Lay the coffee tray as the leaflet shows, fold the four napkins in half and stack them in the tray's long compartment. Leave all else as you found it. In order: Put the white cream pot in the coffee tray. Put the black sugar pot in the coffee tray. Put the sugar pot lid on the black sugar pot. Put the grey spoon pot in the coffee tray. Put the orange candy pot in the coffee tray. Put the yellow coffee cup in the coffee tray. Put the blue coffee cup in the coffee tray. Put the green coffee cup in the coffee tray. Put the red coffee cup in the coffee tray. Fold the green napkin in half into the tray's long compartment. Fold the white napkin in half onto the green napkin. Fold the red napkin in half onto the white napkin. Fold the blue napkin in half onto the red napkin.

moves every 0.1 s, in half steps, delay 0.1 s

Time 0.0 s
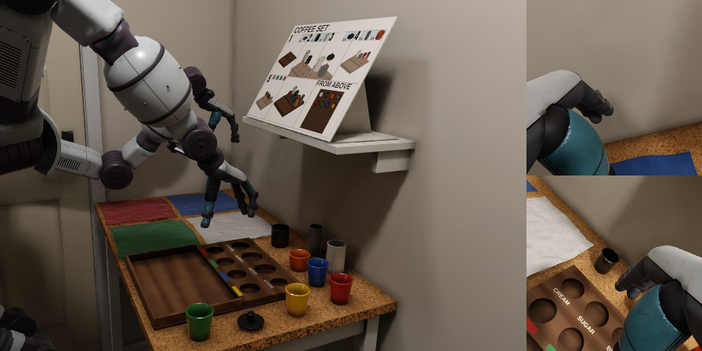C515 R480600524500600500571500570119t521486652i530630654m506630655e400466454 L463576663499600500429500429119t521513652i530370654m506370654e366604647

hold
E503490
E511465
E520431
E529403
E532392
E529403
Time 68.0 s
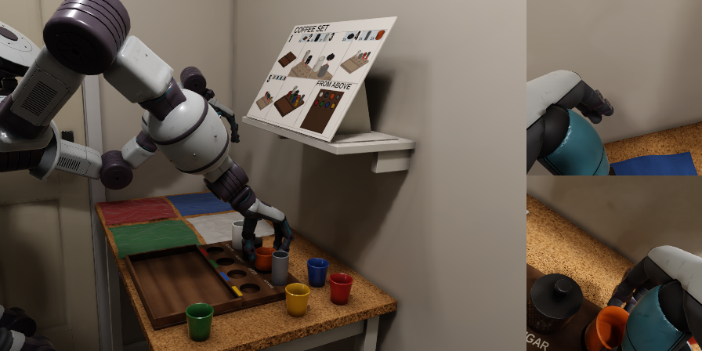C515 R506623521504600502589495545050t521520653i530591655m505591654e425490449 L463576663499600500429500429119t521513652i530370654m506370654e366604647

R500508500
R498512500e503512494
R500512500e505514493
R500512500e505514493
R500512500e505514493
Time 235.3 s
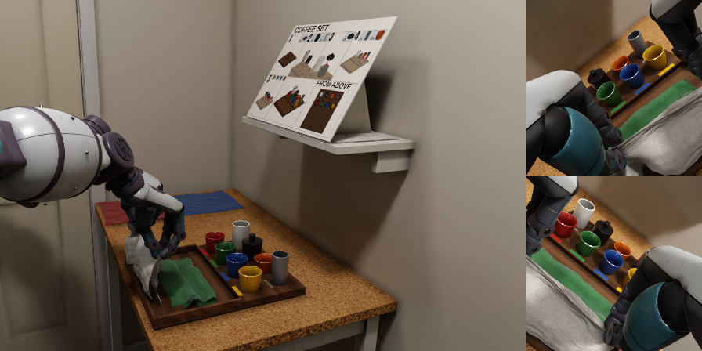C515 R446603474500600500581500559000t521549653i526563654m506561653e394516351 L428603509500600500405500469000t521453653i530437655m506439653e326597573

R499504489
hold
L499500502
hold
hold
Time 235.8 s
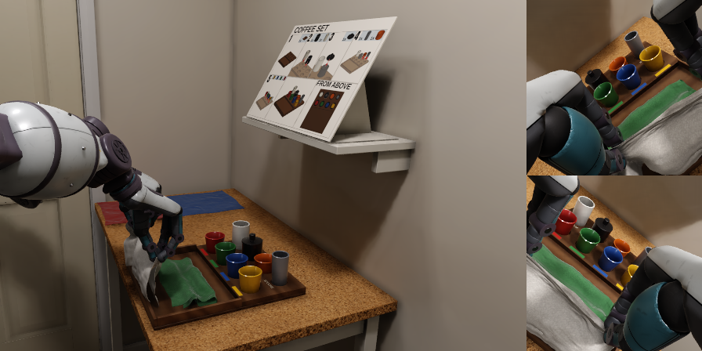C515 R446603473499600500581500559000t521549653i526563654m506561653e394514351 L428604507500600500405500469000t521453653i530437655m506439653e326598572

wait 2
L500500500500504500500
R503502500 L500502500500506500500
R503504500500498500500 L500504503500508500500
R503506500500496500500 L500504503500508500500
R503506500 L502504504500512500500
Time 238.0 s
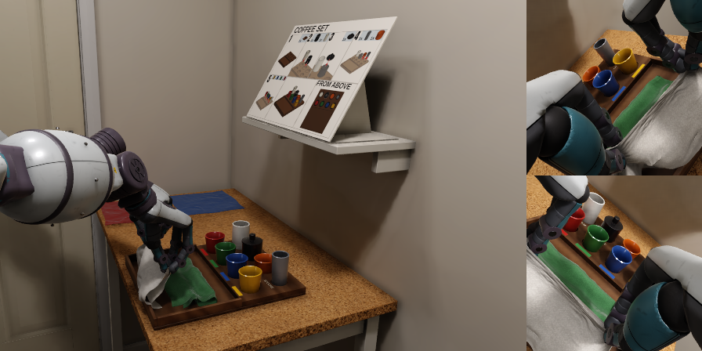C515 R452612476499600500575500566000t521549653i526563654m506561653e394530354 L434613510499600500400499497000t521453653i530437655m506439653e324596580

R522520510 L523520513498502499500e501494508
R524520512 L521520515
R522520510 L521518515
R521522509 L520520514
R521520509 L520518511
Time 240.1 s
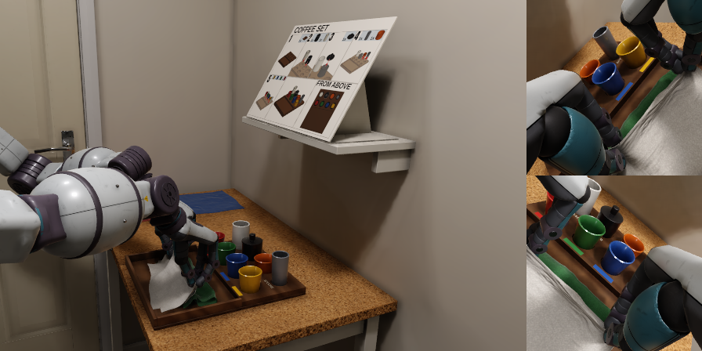C515 R466624483499600500575500566000t521549653i526563654m506561653e396549364 L447624517500600500400500498000t521453653i530437655m506439653e326594579

R521514509497498503500 L518512512499498502500
R524514509496498505500 L518512512496498505500
R524512509495498506500 L518512512495498506500
R522514510497498507500 L520510514497498507500
R522512510497496507500 L518510512497498507500
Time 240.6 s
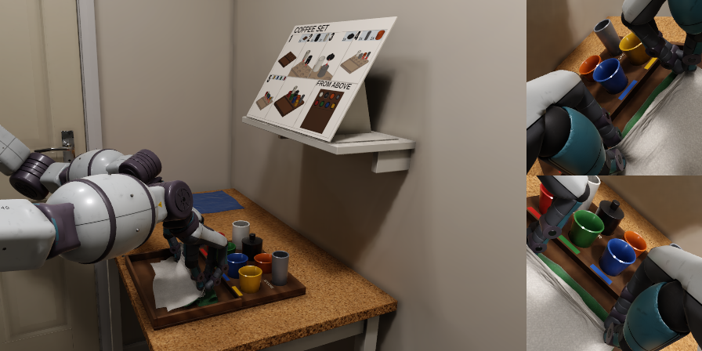C515 R471627485496600498574505567000t521549653i526563654m506561653e399555370 L452628519496600498400496497000t521453653i530437655m506439653e330592577

R520510511497496507500 L517510511497498507500
R517508508496498505500 L512510510496498505500
R513506506497498503500 L511506509497498503500
R507504503
hold
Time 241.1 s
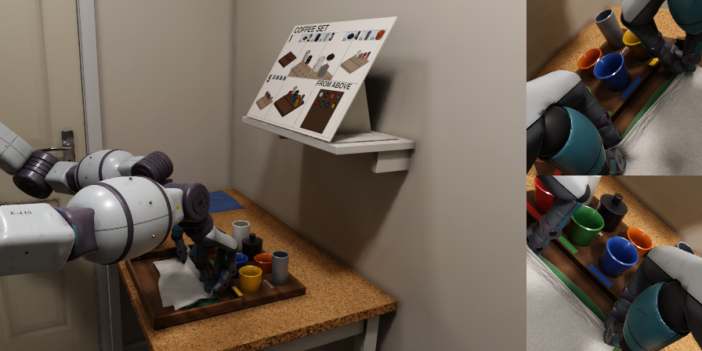C515 R475629488491599496572510568000t520549653i526563654m506561653e402558375 L455630521491599495401491495000t521452653i530436655m506439653e333591576

hold
hold
hold
L503500505t503474490i499520491m501505497
L506500505t502483495i499511495m500501499
L508498506t501498499i501495500m500493501
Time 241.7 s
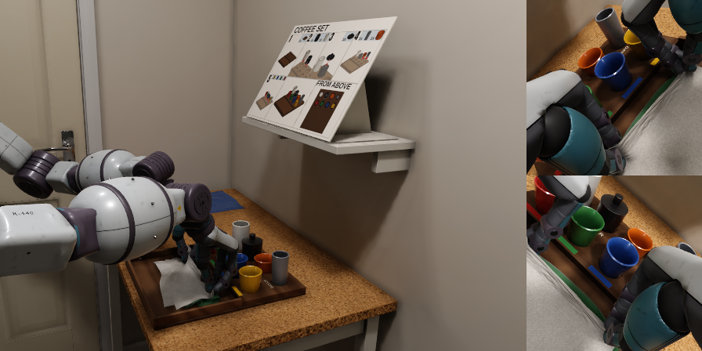C515 R475630488491599496572510568000t520549653i526563654m506561653e402558375 L456630522491599495401491495000t521452653i527435655m506439653e333591576

L506498505t501500500e505492507
L506496505t500504501i501495499m500491501
L505496504i501498498m500495500
L502490501t500507501i501495498m500493500
L500482500t500503500i500498500m500499500
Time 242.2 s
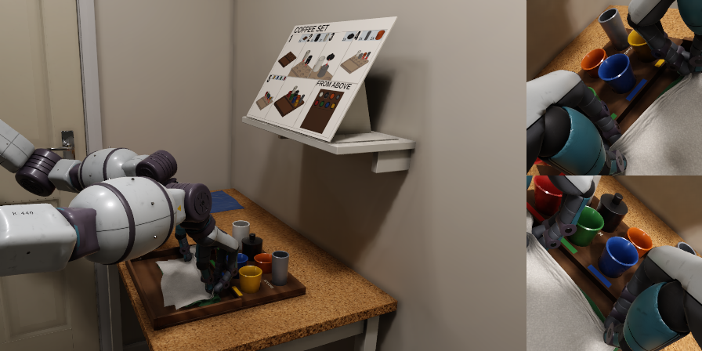C515 R475630487491599495572510568000t520549653i526563654m506561653e402558375 L457629523491599495401491495007t521455654i530429654m506428654e334589577

L500474500t500504500i499496501m500497500
L500470500500498500500
L496472502500496500500t500505500i500495500m500495500
L493476505501494498500t500501500i500499500m500499500
L488484508503490497500t500503500i500497500m500497500
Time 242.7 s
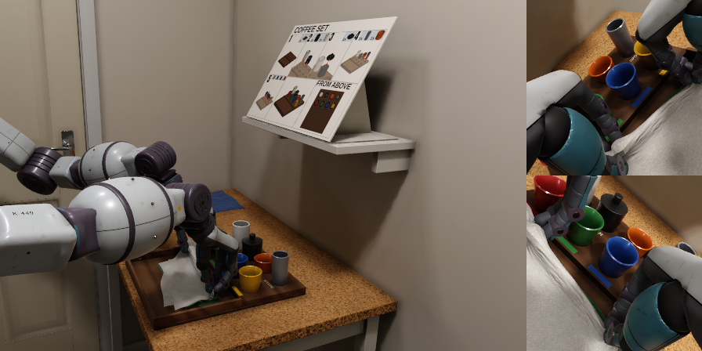C515 R475630487491599495572510568000t520550653i526563654m506560653e402558375 L456623523491600495401491493017t521460653i530424654m506423654e335588577

L488490508503488497500t500501500i500499500m500499500
L487492510503488497500t500505500i500495500m500495500
L487494510504488495500t500501500i500499500m500499500
L487494510504488495500t500504500i500496500m500496500
L487496510503488497500t500506500i500494500m500494500
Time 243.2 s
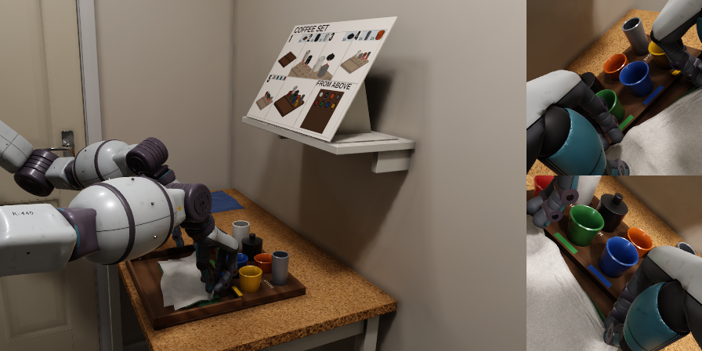C515 R475630488491599495572510568000t520550653i526563654m506560653e402558375 L453620525496600497402496482023t521464653i530420654m506420654e331591578

L488492511504488498500t500509500i500491500m500491500
L488494508503488497500t500511500i500490500m500490500
L488494508504488495500t500510500i500490500m500490500
L488496508503488497500
L489494507504490498500
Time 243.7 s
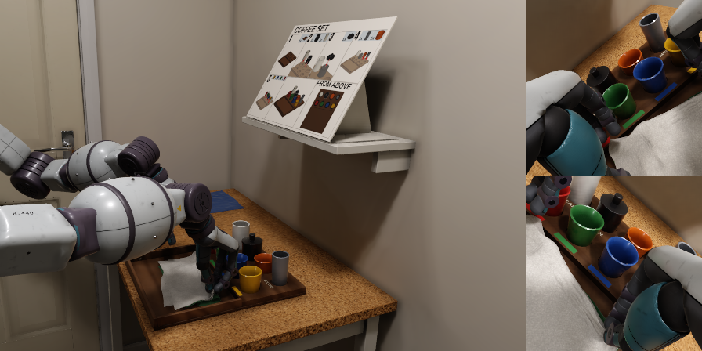C515 R475630488491599495572510568000t520550653i526563654m506560653e402558375 L450619528499600499404499472052t521478654i530406654m506406654e328593579

L492496507503494500500
Le499498507
hold
L500498500
hold
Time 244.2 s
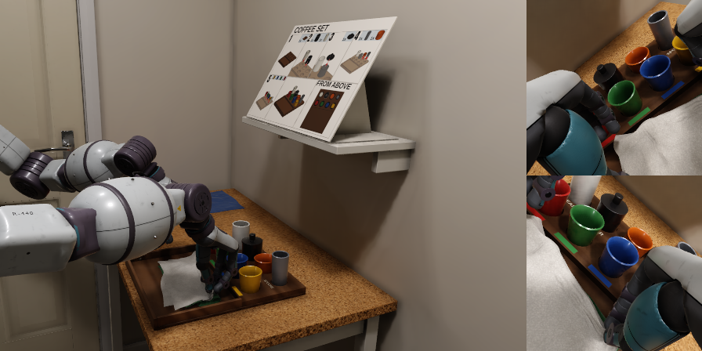C515 R475630488491599495572510568000t520550653i526563654m506560653e402558375 L449618529500600500405500469054t521479654i530405654m506405654e328593579

hold
hold
L500502500
hold
hold
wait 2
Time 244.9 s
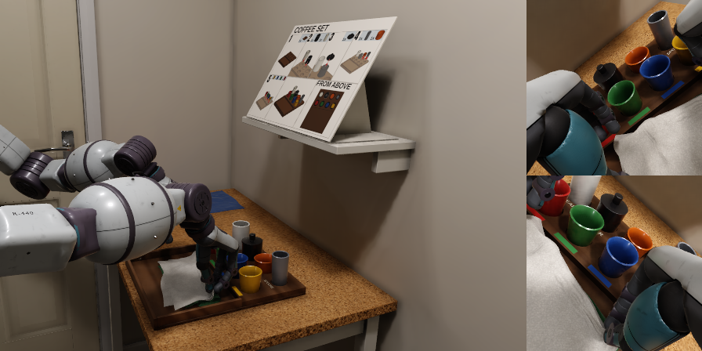C515 R475630488491599495572510568000t520550653i526563654m506560653e402558375 L449618529500600500405500469054t521479654i530405654m506405654e328593579

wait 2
R499494502 L497498503
R496486502 L497494507
R494476501500502497500 L493492512
R493472502501502496500 L490490515
R490466502502500494500 L486488520
R489458504504500495500i503481492m500496498 L485484521
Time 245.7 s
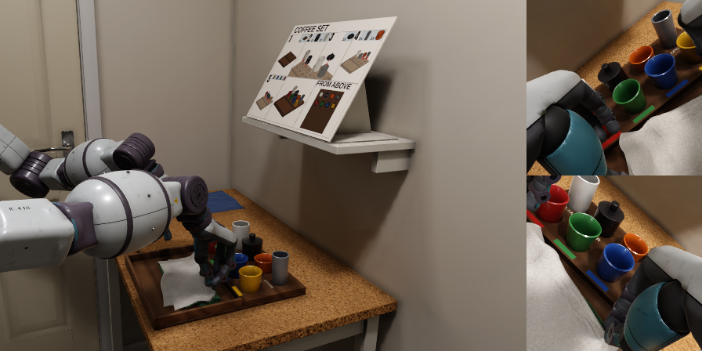C515 R474624488493600496573507568000t520550653i526563654m506558651e401556373 L447616532500600500405500469054t521479654i530405654m506405654e326593582

R489450504504502495500 L483482525
R488446506505502494500 L483480527
R485444506503500493500t504524491i501485493m501498499 L482480532
R484442507502500494500t503523491m501499499 L483480530500498500500
R483444512503498497500t503522491 L482482532e485494529
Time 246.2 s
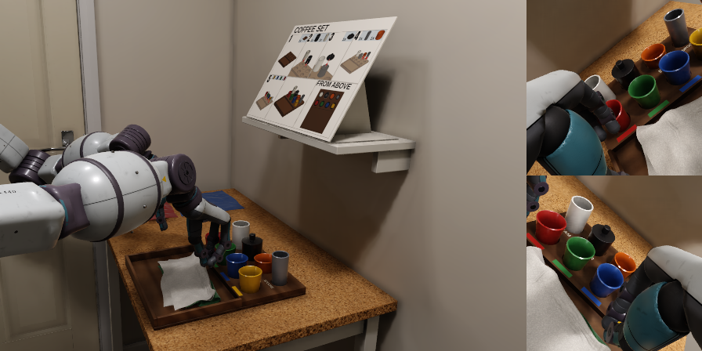C515 R471611489499600499574501567000t522551653i531563654m506559652e401550369 L443611539500600500405500469054t521479654i530405654m506405654e323592587

R481448518501496498500t502520492i498487494e508478496 L482486535500498500500
R479450519500496500500t501515493i498490495m500499499 L484488536
R480448522500496500500t500509496i499494497m499501500 L484488536500498500500
R478452521500494500500t499501499i500499500m499503502 L484490536
R478450521500494500500t499499499i500500501m499503502 L485488534500498500500
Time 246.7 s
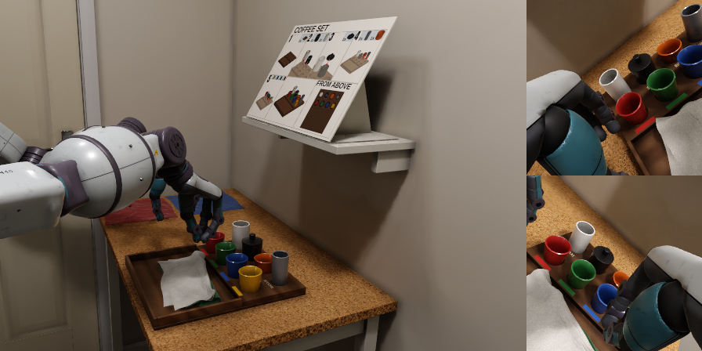C515 R466598494500600500571500570000t522551652i531564654m506561652e403546369 L439608547500600500405500468054t521479654i530405654m506405654e318591593

R478450521500494500500 L487488536
R478452524500494503500i500499499 L487490536500496500500
R477452525499492502500t500505499i500496498m500499500 L485492537
R476454530500492500500t502516495i499490495m501496498 L484494536
R474458533500490500500t502519493i499488495m501494497 L484494536500498500500
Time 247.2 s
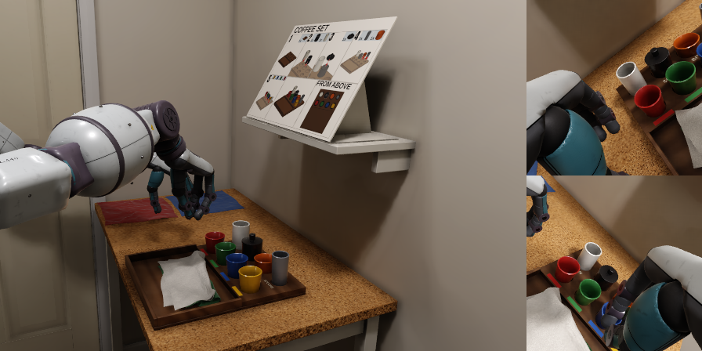C515 R460586500500600500567500574000t520551651i531564654m506562654e406546372 L435606556500600500406500466054t521479654i530405654m506405654e313591598

R475460534500490500500t502510496i499493497m501497498 L485494534
R474462535500490500500t501501499i499498499m500500499 L484496533502498501500e484494523
R474462535500490500500t500497500i499501500m500502500 L485498531502498501500e483494525
R473464537500490503500i500501500 L485498534
R474462538502490501500 L485496534500498500500
